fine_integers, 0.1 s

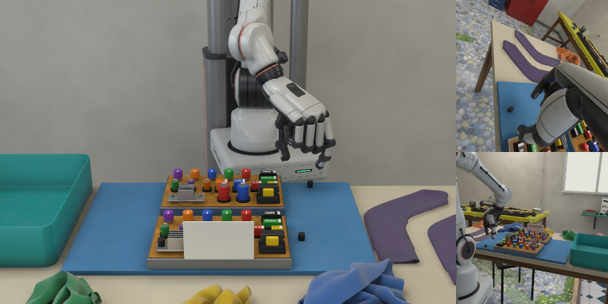R 472 13 94, 1 -1 -100, 74 68 0, 45, tips 22 20 176, 22 111 175, 9 62 106, -14 57 94, -31 56 84. Base. Camera 1850 -422 684, -91 17 -37, 19 98 -1
47166,1329,9385,12614,28652,-59,4479,2173,2006,17573,2168,11076,17524,878,6156,10550,-1421,5715,9367,-3054,5560,8444,0,0,0

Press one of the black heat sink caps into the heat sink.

46337,3327,6468,11672,29151,32,3241,2171,2824,16087,2317,9984,15629,880,6155,10539,-1424,5715,9374,-2997,5574,8415,-6,17,0
